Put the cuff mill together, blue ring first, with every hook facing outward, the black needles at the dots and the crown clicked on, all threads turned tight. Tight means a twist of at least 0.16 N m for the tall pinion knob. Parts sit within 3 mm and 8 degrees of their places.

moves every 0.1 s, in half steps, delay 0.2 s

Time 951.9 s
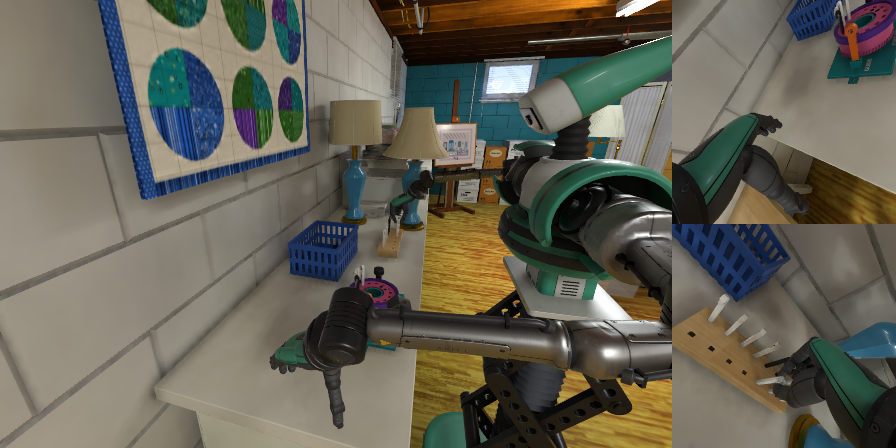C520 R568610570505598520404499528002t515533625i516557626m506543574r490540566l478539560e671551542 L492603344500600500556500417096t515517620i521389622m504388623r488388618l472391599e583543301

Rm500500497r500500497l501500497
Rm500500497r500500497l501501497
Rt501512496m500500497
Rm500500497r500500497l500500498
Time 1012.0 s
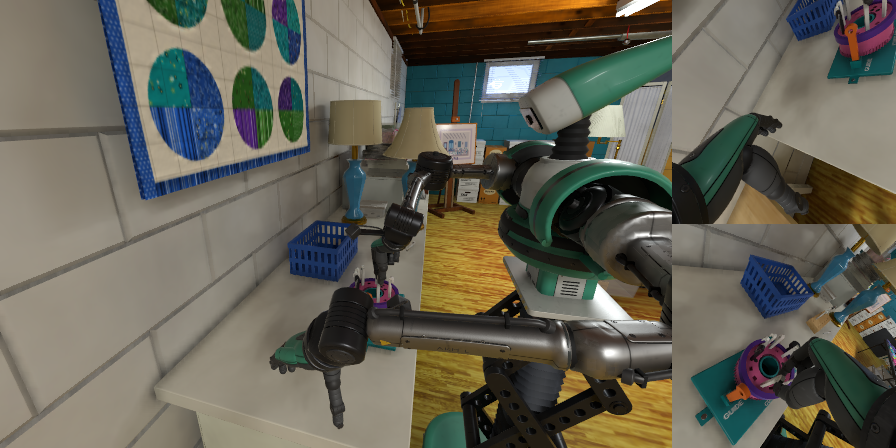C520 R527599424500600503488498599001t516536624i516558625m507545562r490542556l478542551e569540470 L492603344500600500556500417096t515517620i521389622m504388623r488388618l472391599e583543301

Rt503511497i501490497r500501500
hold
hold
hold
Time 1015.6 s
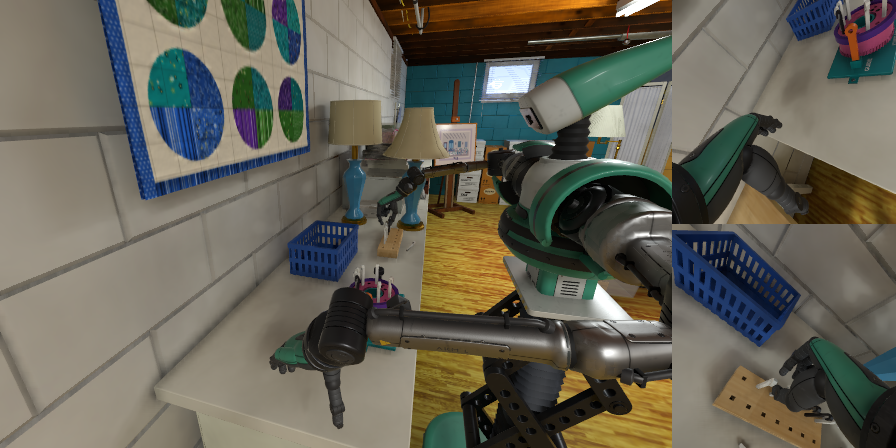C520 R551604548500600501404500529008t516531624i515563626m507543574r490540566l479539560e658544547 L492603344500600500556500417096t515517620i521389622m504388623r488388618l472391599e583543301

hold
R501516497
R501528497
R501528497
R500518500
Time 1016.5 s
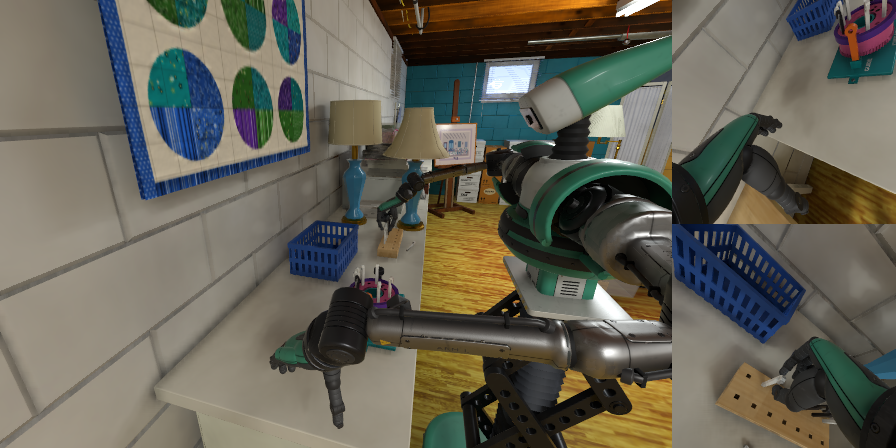C520 R550610548500600501404500529008t516531624i515563626m507543574r490540566l479539560e657544547 L492603344500600500556500417096t515517620i521389622m504388623r488388618l472391599e583543301

Rt500504500i501494500
hold
Ri501494500
Rt499504500i500495500
Rt500503499i501495498m500500499r500501499
Rt500508497i501491496m500500497r500501498l500501498
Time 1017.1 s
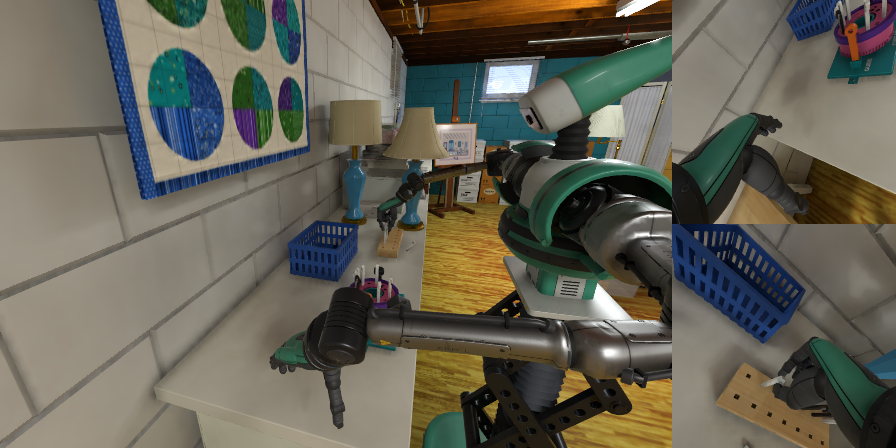C520 R550610548500600501404500529002t515534625i516558626m507543574r490540566l479539560e657544547 L492603344500600500556500417096t515517620i521389622m504388623r488388618l472391599e583543301

Rt501512496i502488495r500500497l501500497
Ri502489496m500500497r500500497l501500497
Rm500500497r500500497l501501497
Rm500500497r500500497l501500498
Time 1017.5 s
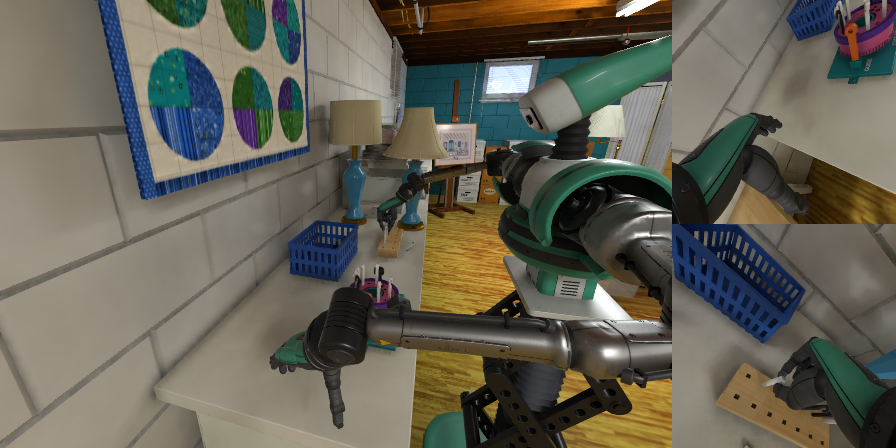C520 R550610548500600501404500529001t515534624i516556625m507544571r490540563l479539557e657544547 L492603344500600500556500417096t515517620i521389622m504388623r488388618l472391599e583543301

R500500500m500500497r500500497l500500498
Rm500500497r500500497l500500498
R500490500
R500472500t502511496m500500497r500501497l500501498
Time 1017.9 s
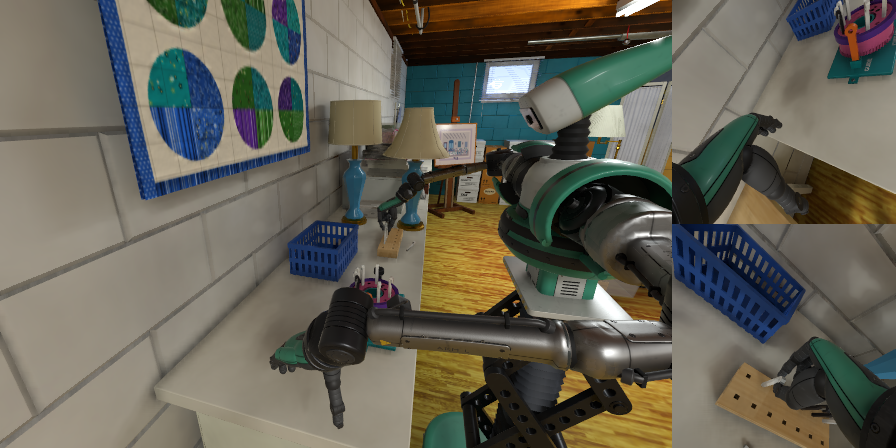C520 R550610548500600501404500529001t515534624i516557625m507544567r490540559l479540554e657544547 L492603344500600500556500417096t515517620i521389622m504388623r488388618l472391599e583543301

R499450498
R500436493m500500497l500501498
R497422475500504500500
R491408448500508500500t501511497m500501498r500501499l500501499
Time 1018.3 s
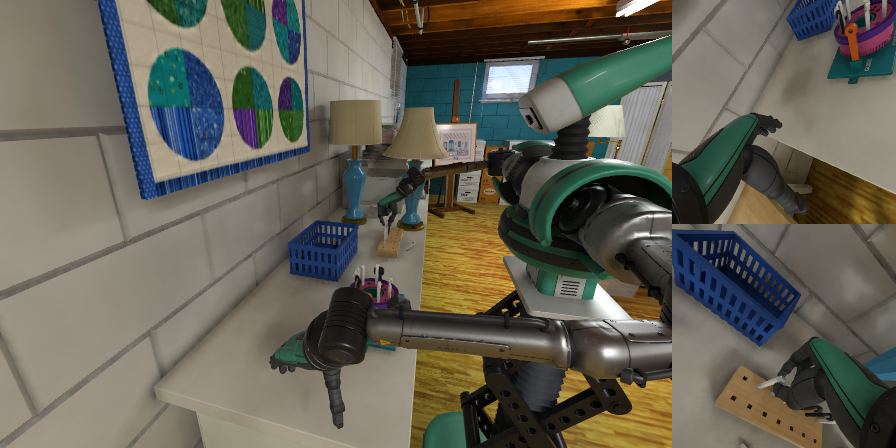C520 R550599547500600501404500529001t516535624i516557625m507544564r490541557l478541552e658544547 L492603344500600500556500417096t515517620i521389622m504388623r488388618l472391599e583543301

R485404415500512500500
R482406389500518500500
R481424370500522500500r499502499
R479446357500522500500e403438501
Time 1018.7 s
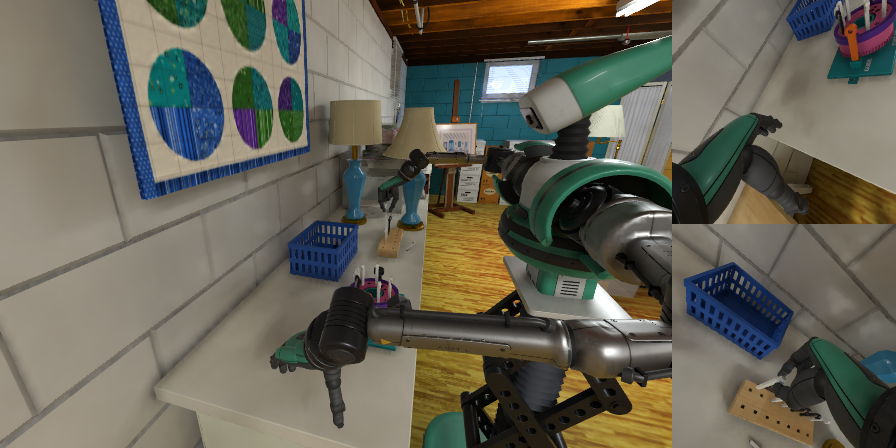C520 R547579528499600501408499540001t516535624i516557625m507545563r490542556l478542551e652540548 L492603344500600500556500417096t515517620i521389622m504388623r488388618l472391599e583543301

R479470349500524500500e383424489
R478486348500526500500e362420469
R478498345500526500500e349426446
R477502343498524501500e346434422
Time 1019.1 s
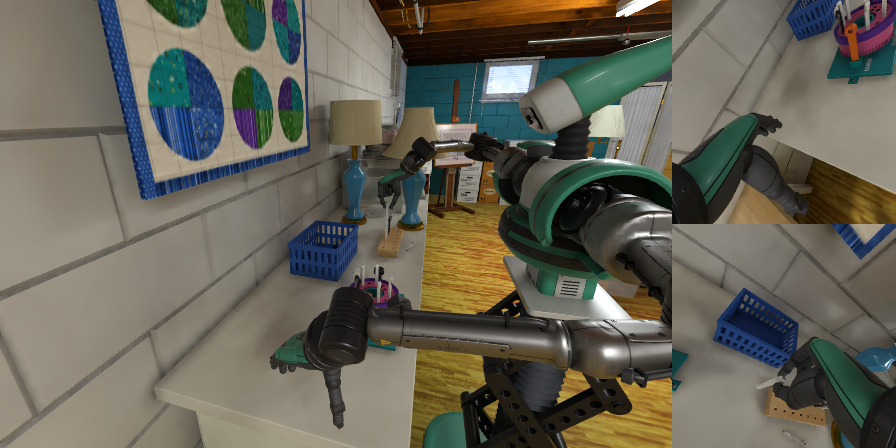C520 R543573497499600501417498555001t516535624i516557625m507545563r490543556l478542551e628525545 L492603344500600500556500417096t515517620i521389622m504388623r488388618l472391599e583543301

R476502342498524501500e349446398
R476498342500526500500e357458378
R479500342500526500500e373472362
R479500342499524503500e394484350
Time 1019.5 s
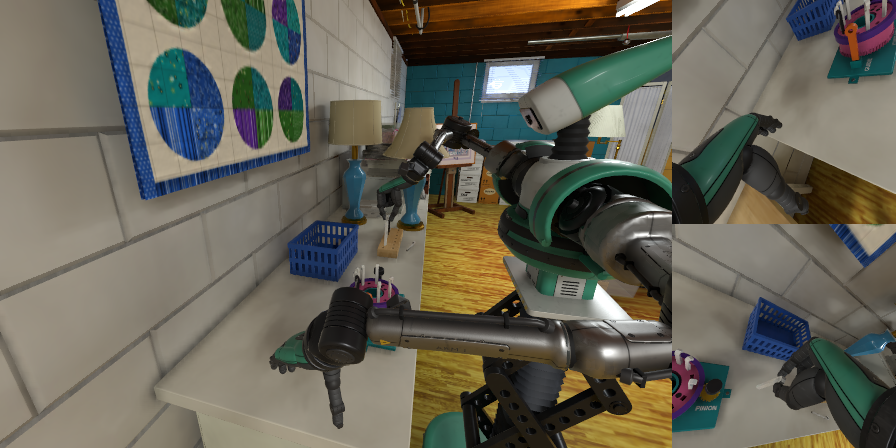C520 R537573464499600502428498570001t516535624i516557625m507545563r490543556l478542551e596513525 L492603344500600500556500417096t515517620i521389622m504388623r488388618l472391599e583543301

R480502348499522503500e417496351
R481502360500520500500e438506358
R486514388500516500500
R491538424498512501500e467542423
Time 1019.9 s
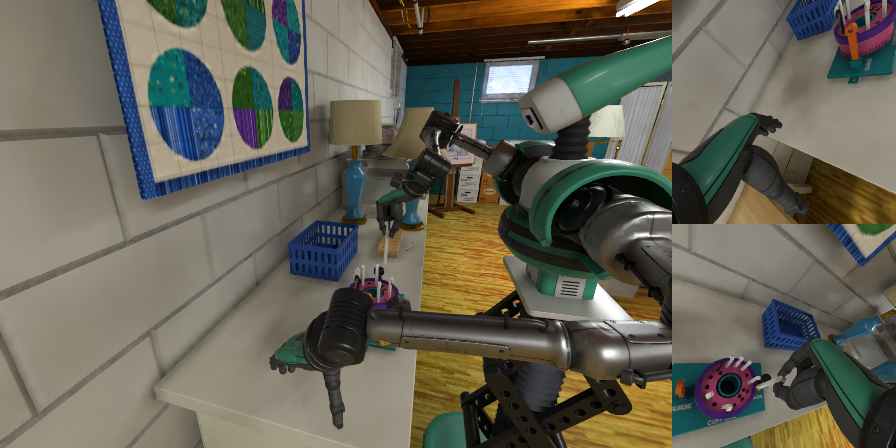C520 R533574437498600503439497579001t516535624i516557625m507545563r490543556l478542551e578512494 L492603344500600500556500417096t515517620i521389622m504388623r488388618l472391599e583543301

R494556460e471564464
R498562487498502501500e477568491
R500552500e485556503
R501534502e491540504
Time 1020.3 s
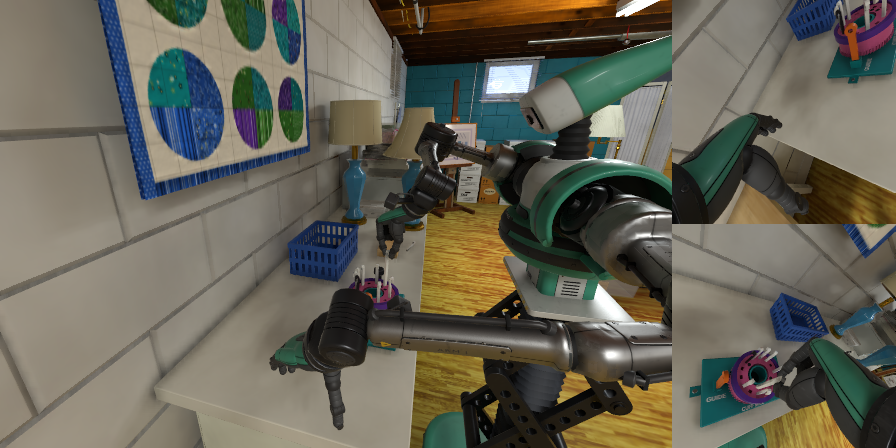C520 R532585426498600503444497583001t516535624i516557625m507545563r490543556l478542551e572523483 L492604344500600500556500417096t515517620i521389622m504388623r488388618l472391599e583543301

R502516499
hold
Rt502511496
hold
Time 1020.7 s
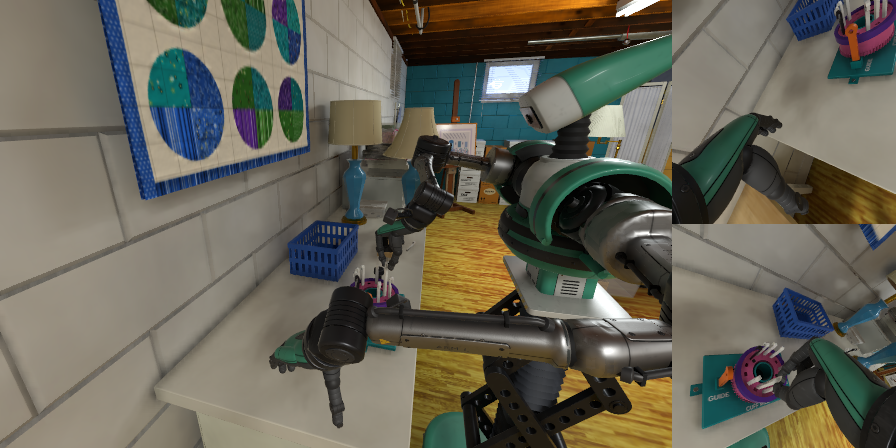C520 R532589426498600502444497583001t516535624i516557625m507545563r490543556l478542551e570528483 L492603344500600500556500417096t515517620i521389622m504388623r488388618l472391599e583543301

hold
hold
hold
R500506500500498500500
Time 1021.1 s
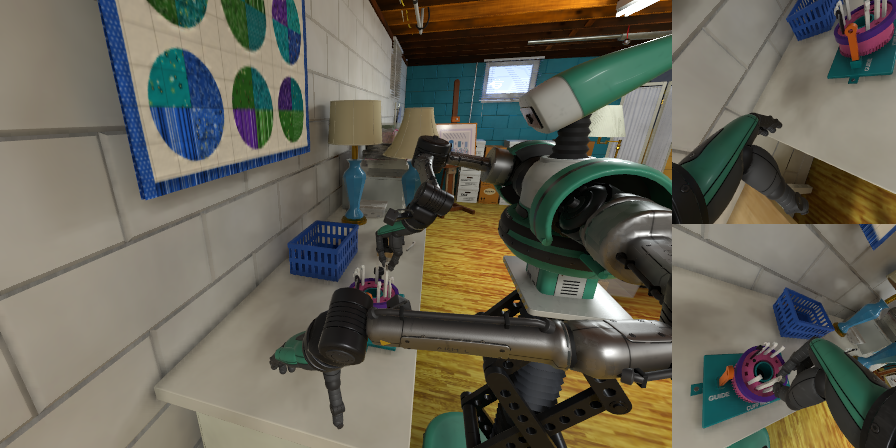C520 R532589426498600502444497583001t516535624i516557625m507545563r490543556l478542551e570528483 L492603344500600500556500417096t515517620i521389622m504388623r488388618l472391599e583543301

R500512500502496499500e496522501
R501514502e496530505
R501512502e497524502
R500510500
R500508500
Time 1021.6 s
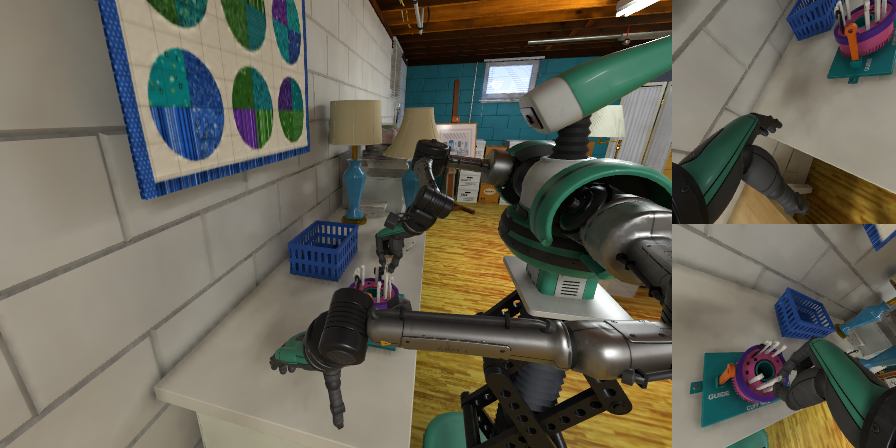C520 R532591426499600503443497582001t516535624i516557625m507545563r490543556l478542551e570533484 L492604344500600500556500417096t515517620i521389622m504388623r488388618l472391599e583543301

hold
hold
hold
hold
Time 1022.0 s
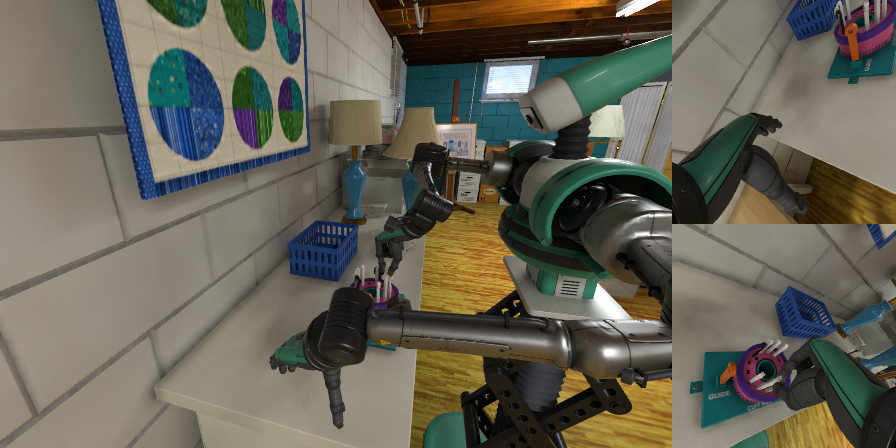C520 R532592426499600503443497582001t516535624i516557625m507545563r490543556l478542551e570533484 L492603344500600500556500417096t515517620i521389622m504388623r488388618l472391599e583543301

R500516500
R500530500e497528499
R502538499e497544502
R500534500e497540499
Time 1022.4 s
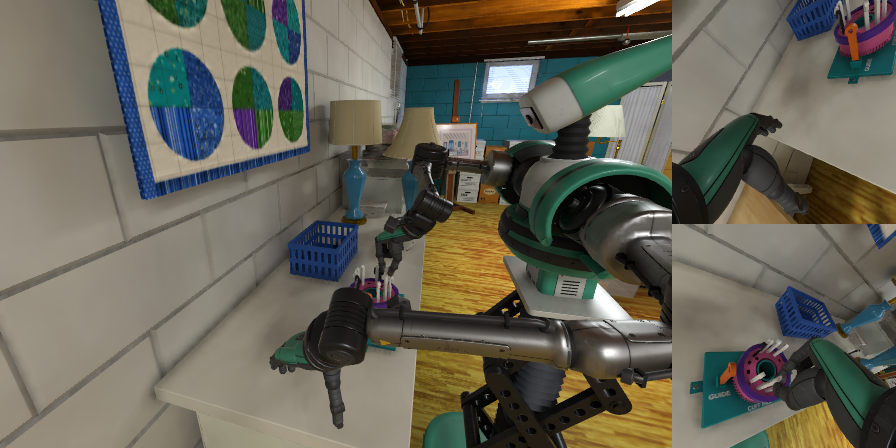C520 R532595426499600503443497582001t516535624i516557625m507545563r490543556l478542551e569536484 L492603344500600500556500417096t515517620i521389622m504388623r488388618l472391599e583543301

R500526500e499520498
R500514500
hold
R501502502
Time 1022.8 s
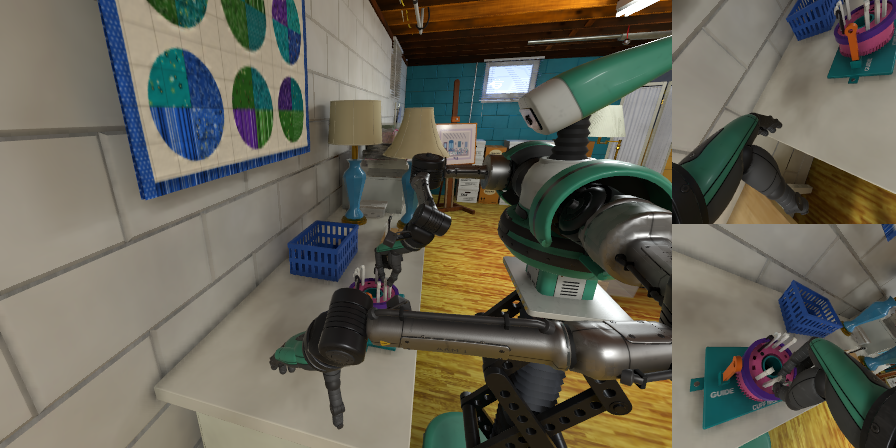C520 R531601426499600503443497582001t516535624i516557625m507545563r490543556l478542551e569541484 L492603344500600500556500417096t515517620i521389622m504388623r488388618l472391599e583543301

hold
hold
Rt501508498i501492498
R500498500t500503499i500497499
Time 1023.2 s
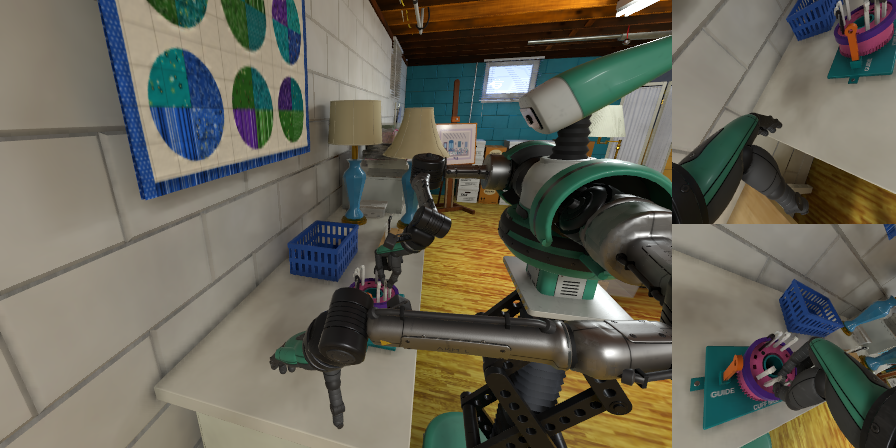C520 R532602426499600503443497582001t516535624i516557625m507545563r490543556l478542551e569541484 L492603344500600500556500417096t515517620i521389622m504388623r488388618l472391599e583543301

Rt500499500i500500499
R500494500t500499500i500501500
R500476500t500498500i500502500
R501456504t500498500i500502500
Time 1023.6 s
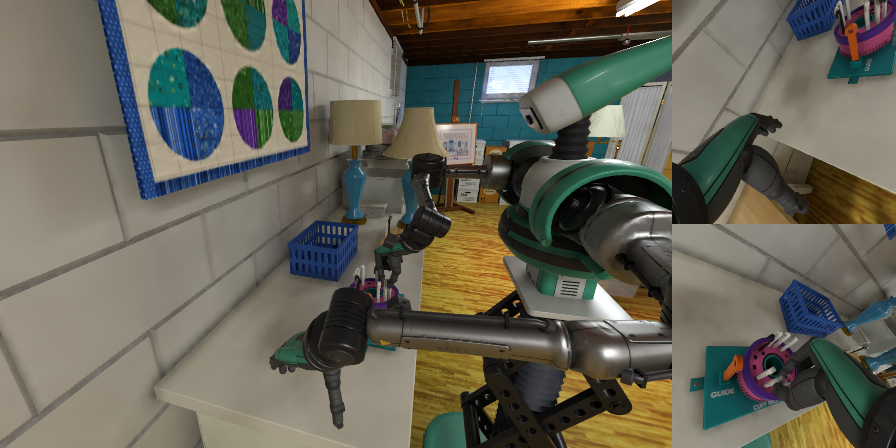C520 R532601426499600503443497582003t516533624i516558625m507545563r490543556l478542551e569541484 L492603344500600500556500417096t515517620i521389622m504388623r488388618l472391599e583543301

R503450522500498500500e505468525
R507458546500494500500i500503500m500499503r500498502l500499502e513442547
R512476581500488500500i499503500m500499504r500499504l500499503e527430578
R517494612499484498500t499500500m500497506r500498507l501498506e542450610
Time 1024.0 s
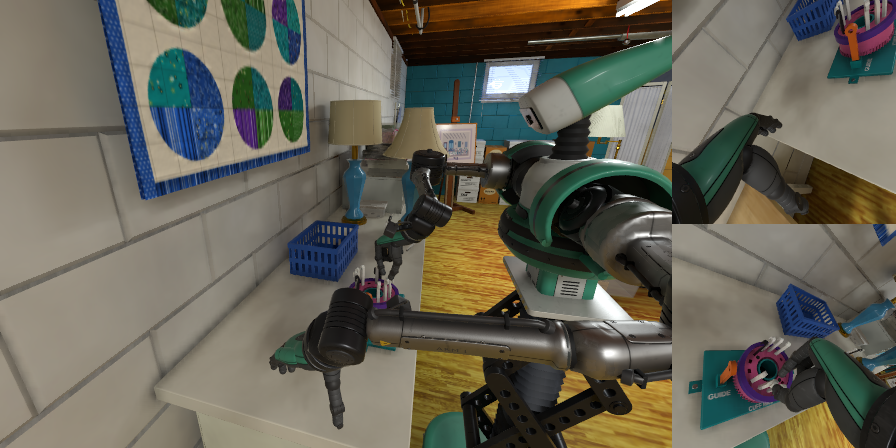C520 R532593429498600503442497581006t516531624i516560625m507545563r490543556l478542551e570534489 L492604344500600500556500417096t515517620i521389622m504388623r488388618l472391599e583543301

R521506636499480498500t499499501m500500507l501499504e560474633
R522506648499478498500r500500504l500500503e582488643
R521508651499478498500m499501504r500500502l500500502e603496643
R521504651499478498500r500500502e622516634
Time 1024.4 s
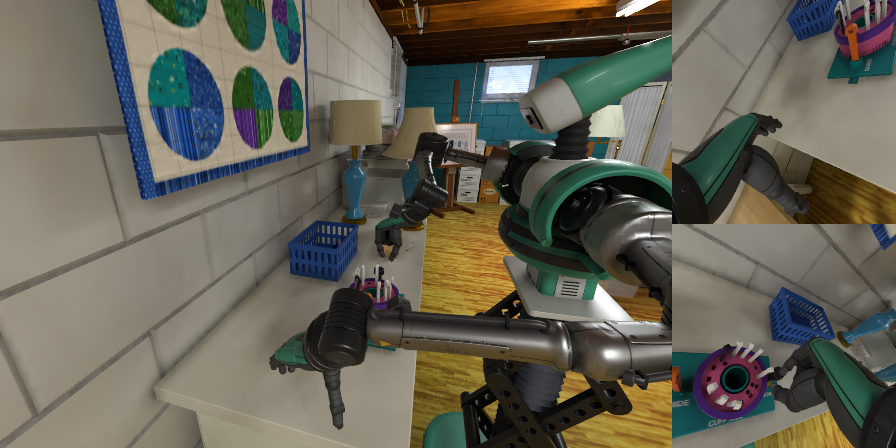C520 R536592453498600502432497573007t515531624i515563625m507543570r490541563l478540556e583526516 L492604344500600500556500417096t515517620i521389622m504388623r488388618l472391599e583543301

R523506649500478500500m500500502r500500502
R524506651500480500500r500500502l501500501
R522508652500480500500r500499501
R521506651500480500500
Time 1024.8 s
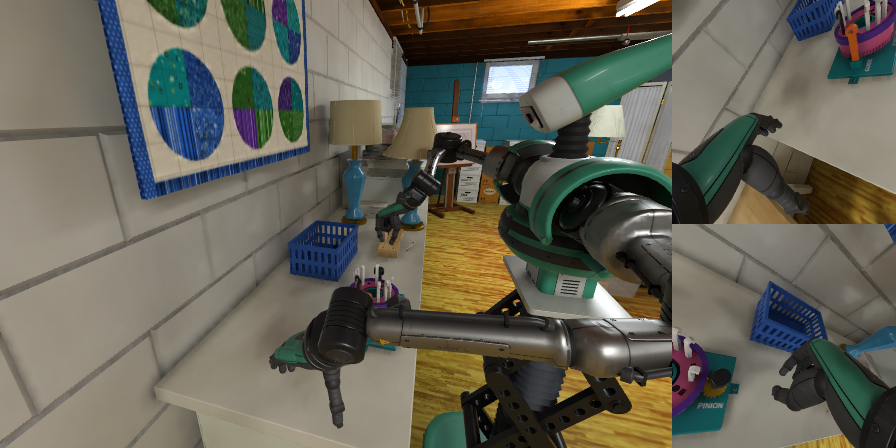C520 R541594488499600501420498560008t515530625i515563625m507543574r490541565l478540558e612531541 L492603344500600500556500417096t515517620i521389622m504388623r488388618l472391599e583543301

R522506652502478499500l500499501
R522506652502478499500
R522506652500478500500
R521508651500478500500
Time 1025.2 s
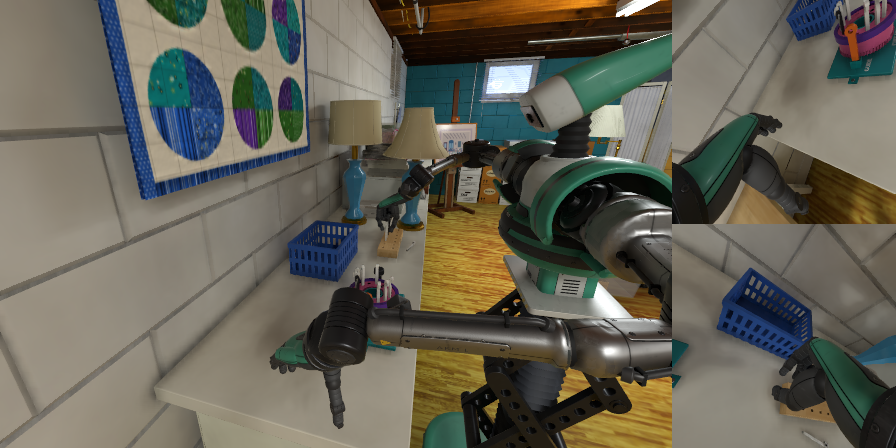C520 R546595520499600501411499546008t515530625i515563625m507543574r490540566l478539560e644539548 L492603344500600500556500417096t515517620i521389622m504388623r488388618l472391599e583543301

R520510642500480500500e565524489
R518514628500482500500e540518492
R513526593502486499500e520512494
R507532556503492501500e505504497
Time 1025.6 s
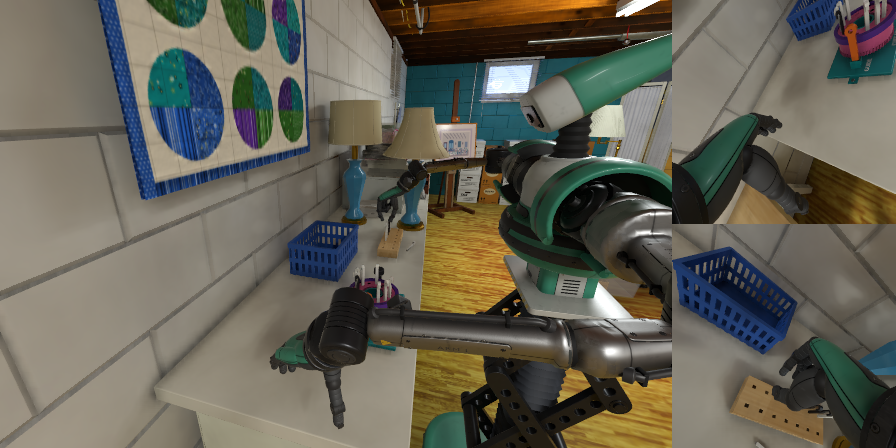C520 R550597546499600500406500534008t515530625i515563625m507543574r490540566l478539560e658544547 L492604344500600500556500417096t515517620i521389622m504388623r488388618l472391599e583543301

R504530524503496501500e500502500
R503520508e500502500
R500510500
R499504498500500500500
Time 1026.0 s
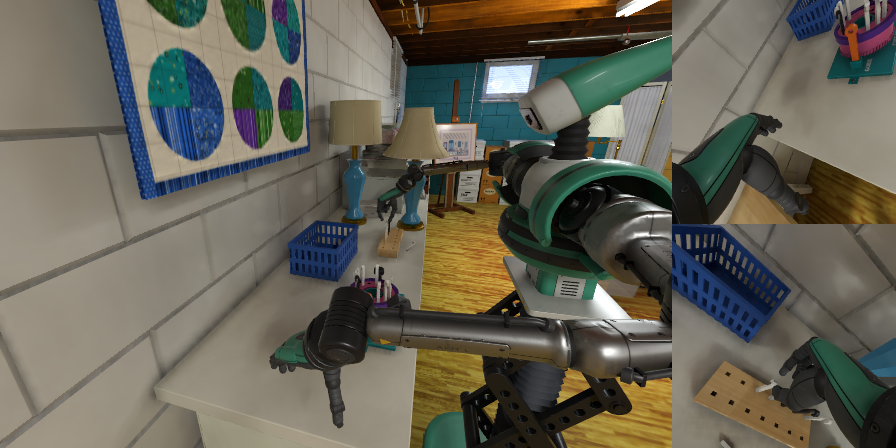C520 R552603557499600500404499529008t515530625i515563625m507543574r490540566l478539560e659544546 L492603344500600500556500417096t515517620i521389622m504388623r488388618l472391599e583543301

hold
hold
hold
R500512500
R500526500
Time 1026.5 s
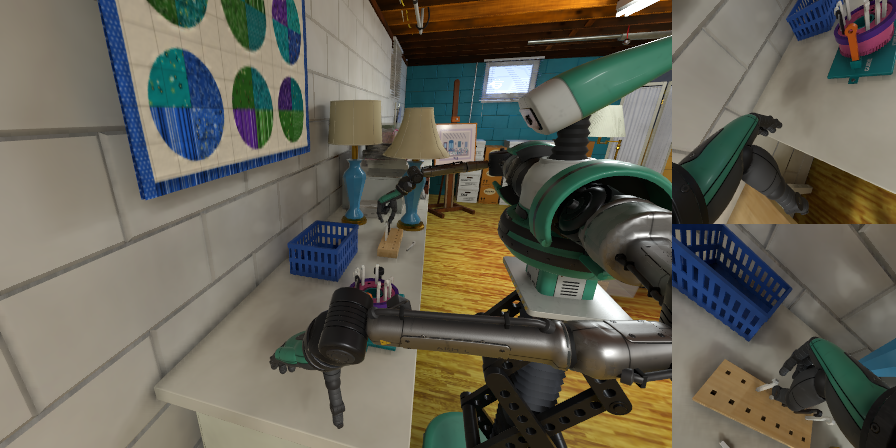C520 R552604557499600501404499529008t515530625i515563625m507543574r490540566l478539560e659545546 L492603344500600500556500417096t515517620i521389622m504388623r488388618l472391599e583543301

R500528500
R501520502
R501510502
hold
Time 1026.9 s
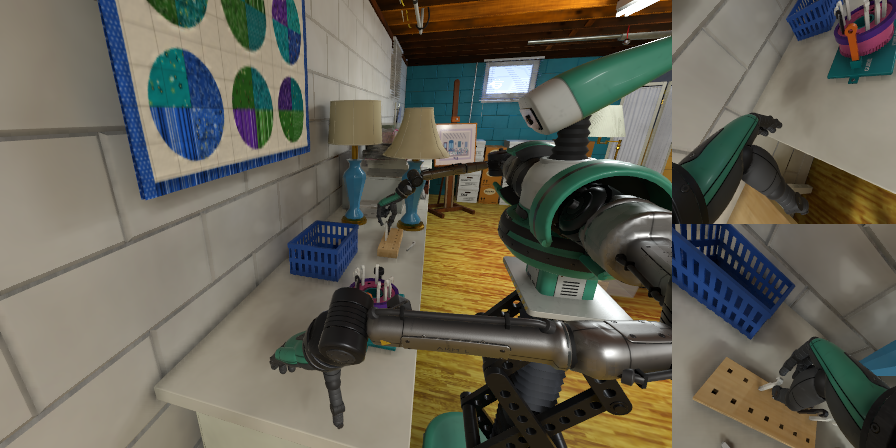C520 R552609557499600501404499529008t515530625i515563625m507543574r490540566l478539560e658545547 L492603344500600500556500417096t515517620i521389622m504388623r488388618l472391599e583543301

hold
Rt500504500i500498500
Rt500506500i500495500
Rt500506500i501495500
Rt500506500i501495500
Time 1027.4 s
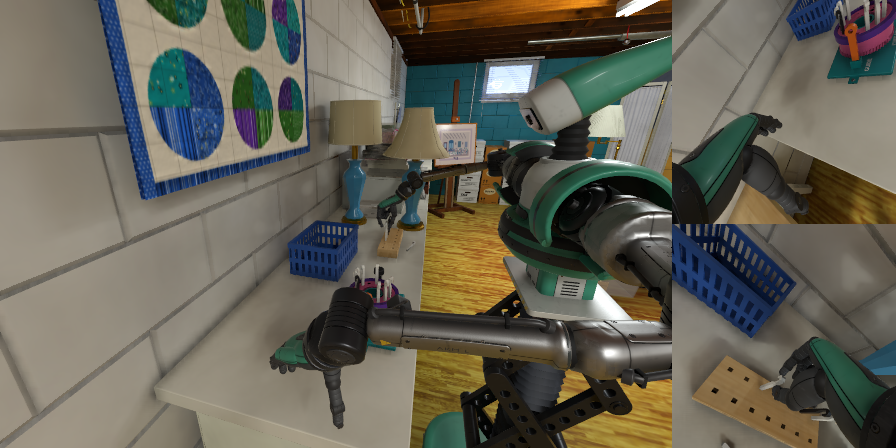C520 R552610557499600501404499529006t515532625i515562625m507543574r490540566l478539560e658545547 L492603344500600500556500417096t515517620i521389622m504388623r488388618l472391599e583543301

Rt500503499i500498499
Rt501507497i501493497m500500499r500500499l501501499
Rt501511496i502489496m500500497r500500497l501500497
Rt501512496i502488496l501500497
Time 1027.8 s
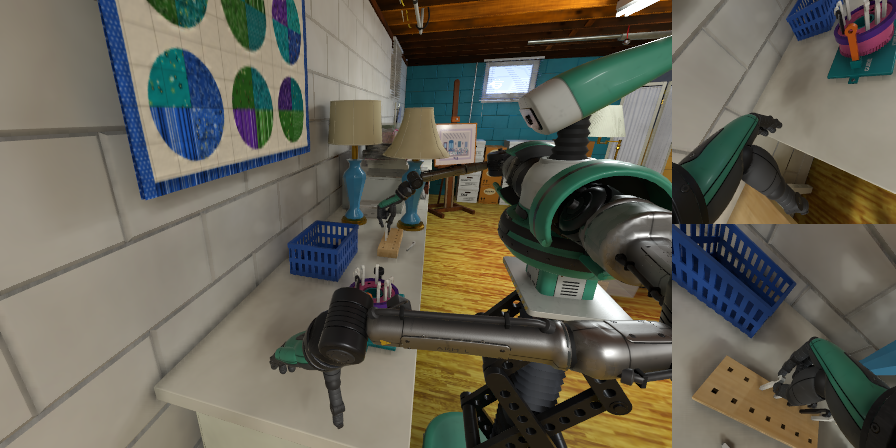C520 R552609557499600501404499529001t515536625i516559626m507544574r490540566l478539560e658545547 L492603344500600500556500417096t515517620i521389622m504388623r488388618l472391599e583543301

Rm500500497r500500497l501500497
Rm500500497r500500497l501501497
Rm500500497
Rt502512496m500500497r500500497l500500498
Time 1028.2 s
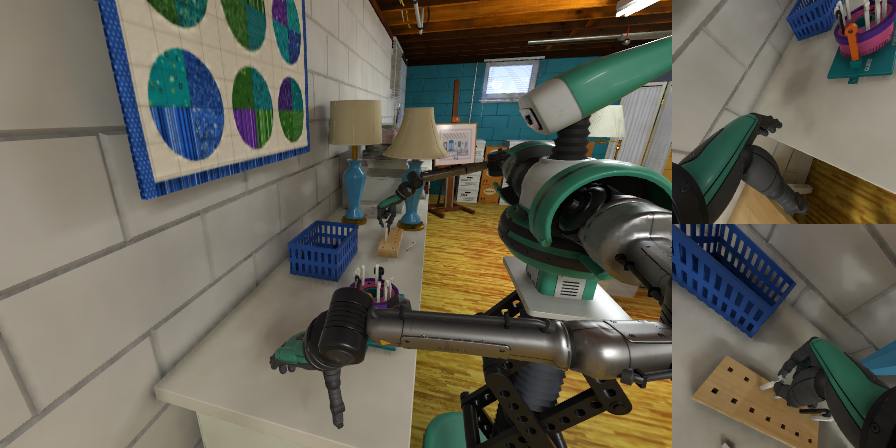C520 R552610557499600501404499529000t515536624i516558625m507544570r490540562l479539556e658545547 L492603344500600500556500417096t515517620i521389622m504388623r488388618l472391599e583543301

R500496500m500500497r500501497l500500498
R500482500
R499462498m500500497r500501498l500501498
R499448496
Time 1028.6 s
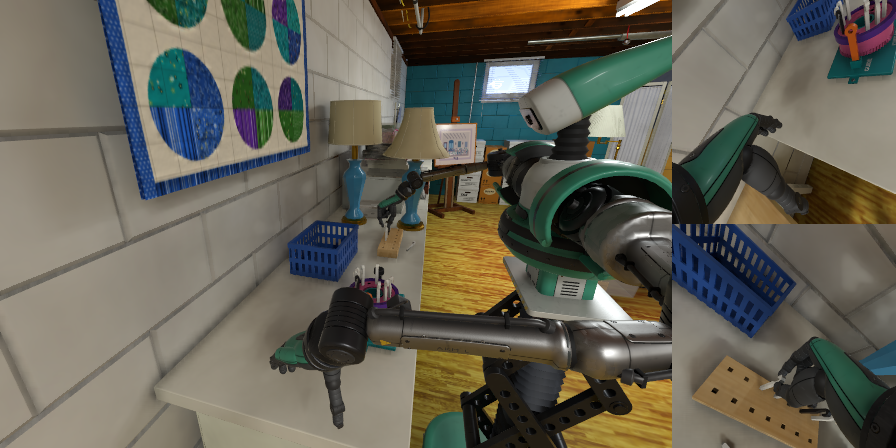C520 R552608557499600501404499529000t515536624i516558625m507544566r490540558l479540553e658545547 L492603344500600500556500417096t515517620i521389622m504388623r488388618l472391599e583543301

R498442489500502500500
R492448464500510500500m500501498r500501499l500501499
R483454436500520500500
R473450402500530500500
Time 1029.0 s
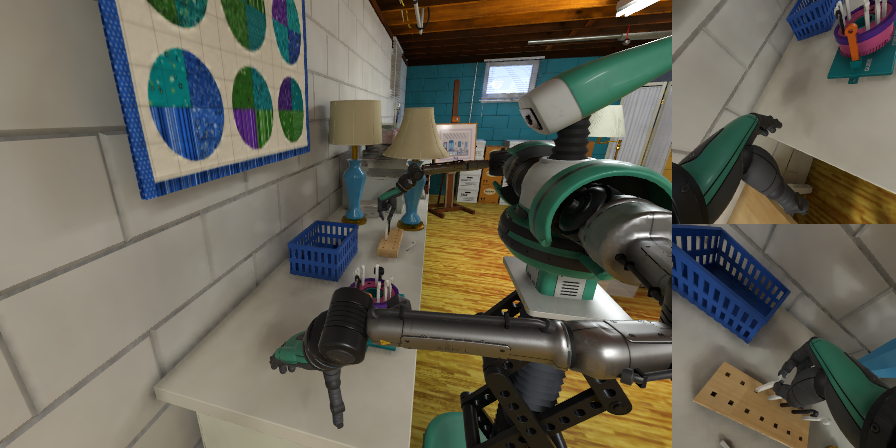C520 R551598556499600501405499530000t515536624i516558625m507544564r490541557l478541552e659544546 L492603344500600500556500417096t515517620i521389622m504388623r488388618l472391599e583543301

R468444379500536500500r499501499e432472511
R466440366500540500500e404454508 Le500498500
R463440362500542500500e381438500
R463446362500542500500e358432481
